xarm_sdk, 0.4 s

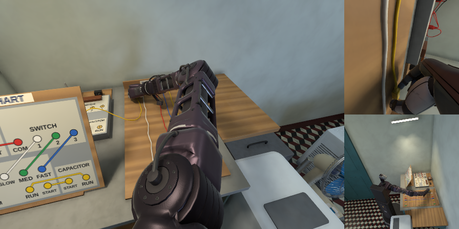R 369 -707 21, 44 -70 -56, 85 53 0, 12, tips 12 22 104, 13 56 106, 6 37 62, -8 34 55, -18 33 50. Base. Head -80 42. Camera 64 -86 484, 13 -73 -67, -98 -17 0
arm.set_servo_cartesian([369.4, -706.9, 20.6, 180.0, 55.7, 122.1])
arm.set_gripper_position(123)
arm.move_thumb(12.2, 22.1, 104.2)
arm.move_index(12.7, 56.2, 105.6)
arm.move_middle(5.5, 36.6, 62.0)
arm.move_ring(-7.9, 33.5, 55.0)
arm.move_little(-18.2, 33.1, 50.3)
base.move(0.0, 0.0, 0.0)
head.move(-80.0, 42.0)

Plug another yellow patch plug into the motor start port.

arm.set_servo_cartesian([369.8, -706.7, 20.1, 180.0, 55.6, 122.1])
arm.set_gripper_position(52)
arm.move_thumb(12.2, 26.1, 104.2)
arm.move_index(12.7, 50.2, 105.6)
arm.move_middle(5.5, 36.7, 62.2)
arm.move_ring(-7.9, 33.6, 54.2)
arm.move_little(-18.1, 33.1, 50.4)
base.move(0.0, -0.1, 0.0)
